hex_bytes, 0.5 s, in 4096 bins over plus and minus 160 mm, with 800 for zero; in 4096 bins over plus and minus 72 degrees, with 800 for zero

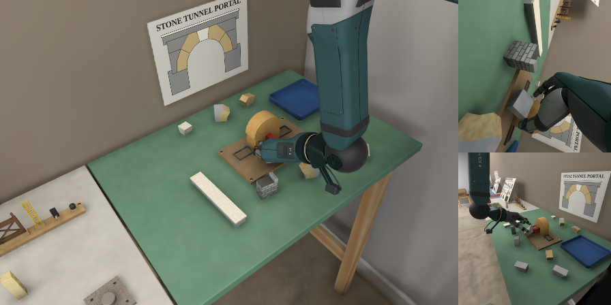R 79 597 643, 1 58 82, -100 0 1, 39, tips 15 10 125, 15 84 126, 6 43 74. Base. Camera 655, -4 69 73, 100 5 0

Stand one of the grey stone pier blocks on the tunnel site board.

8A7801873800800800A9E8008348007FF822800800800800800800800
